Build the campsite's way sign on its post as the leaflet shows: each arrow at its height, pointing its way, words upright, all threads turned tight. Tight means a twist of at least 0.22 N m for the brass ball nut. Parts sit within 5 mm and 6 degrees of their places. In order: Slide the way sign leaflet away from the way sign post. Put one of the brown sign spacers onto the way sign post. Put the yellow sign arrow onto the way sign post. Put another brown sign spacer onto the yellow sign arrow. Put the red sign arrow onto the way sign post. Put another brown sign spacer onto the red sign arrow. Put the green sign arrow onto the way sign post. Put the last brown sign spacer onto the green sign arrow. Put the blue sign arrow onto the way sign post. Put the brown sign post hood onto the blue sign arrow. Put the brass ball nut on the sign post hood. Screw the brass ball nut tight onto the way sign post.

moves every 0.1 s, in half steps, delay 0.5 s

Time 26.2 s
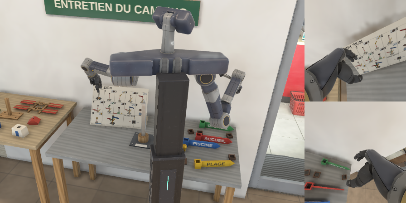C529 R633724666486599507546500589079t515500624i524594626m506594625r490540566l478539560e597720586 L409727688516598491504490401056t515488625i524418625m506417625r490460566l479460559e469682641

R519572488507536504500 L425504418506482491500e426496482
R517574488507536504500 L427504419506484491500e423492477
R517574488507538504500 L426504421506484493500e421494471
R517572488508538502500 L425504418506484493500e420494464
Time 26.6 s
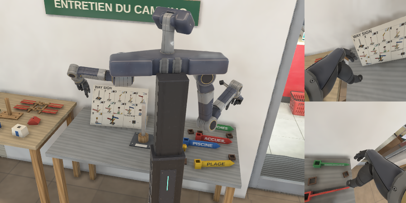C529 R637741664484598514568500573080t515499624i524594626m506594625r490540566l478539560e580725586 L393728671525597497516493402056t515488625i524418625m506417625r490460566l479460559e456682640

R517572488508536502500 L425504418508484494500e418492458
R517574488508536502500 L427502419508484494500e419490450
R517576490508534502500 L427502419506484493500e423490443
R513574497506528499500 L428502421505486495500e425488435
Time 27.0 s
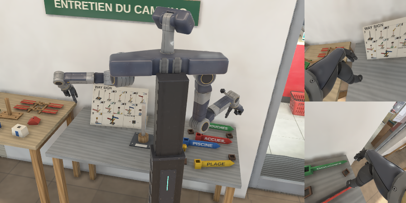C529 R640757662485596524585500552080t515499624i524594626m506594625r490540566l478539560e570725584 L377729654531595505528495404056t515488625i524418625m506417625r490460566l479460559e440682636

R512566503504522499500 L432502424505490497500e430488430
R507550506504514501500 L440502432502494499500e441488430
R505534505502506500500 L451502445e453490437
R501520504 L464500461500498500500e468490451
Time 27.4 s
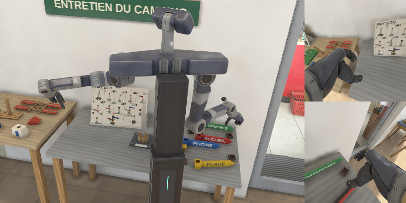C529 R645773660491594533596500527080t515499624i524594626m506594625r490540566l478539560e566725583 L361730637536592514540498408056t515488625i524418625m506417625r490460566l479460559e422680626

L478500472e481494467
L489500485e490496483
L498498493
R502500499
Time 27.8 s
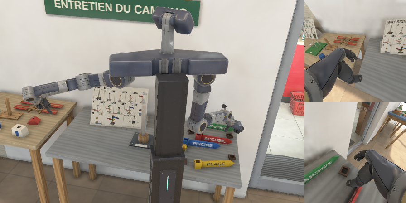C529 R647787661496593537599500511080t515499624i524594626m506594625r490540566l478539560e568726584 L346731621538590520547500411056t515488625i524418625m506417625r490460566l479460559e406678611

hold
hold
hold
hold
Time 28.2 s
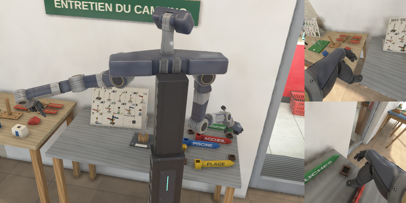C529 R647790661496593538599500510080t515499624i524594626m506594625r490540566l478539560e569726584 L340732614538590520547499412056t515488625i524418625m506417625r490460566l479460559e401676602

R503500497 L504498501
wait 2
R502500499
hold
R502502499t500505500i500497500m500496500
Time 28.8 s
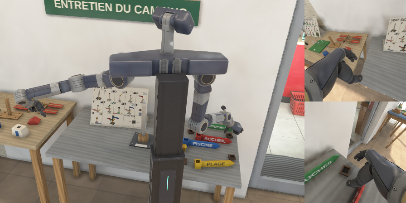C529 R647790661496593537599500510080t515499624i524594626m506594625r490540566l478539560e569726584 L340732614538590520547500412056t515488625i524418625m506417625r490460566l479460559e401676602

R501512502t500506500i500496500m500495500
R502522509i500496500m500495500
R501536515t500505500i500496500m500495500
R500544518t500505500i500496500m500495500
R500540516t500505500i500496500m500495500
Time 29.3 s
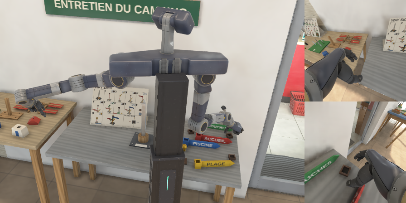C529 R647790661496593537599500510080t515499624i524594626m506594625r490540566l478539560e569726584 L340732615538590520547500412056t515488625i524418625m506417625r490460566l479460559e401676603

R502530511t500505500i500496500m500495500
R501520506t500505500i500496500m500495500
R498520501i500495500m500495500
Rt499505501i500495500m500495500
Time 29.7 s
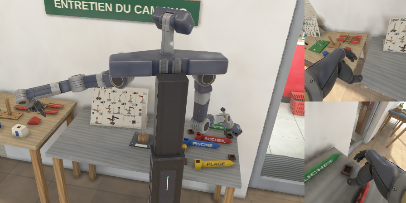C529 R647796664496593537599500510067t515506624i524589626m506588625r490540566l478539560e572726585 L340732615538590520547500412056t515488625i524418625m506417625r490460566l479460559e401676603

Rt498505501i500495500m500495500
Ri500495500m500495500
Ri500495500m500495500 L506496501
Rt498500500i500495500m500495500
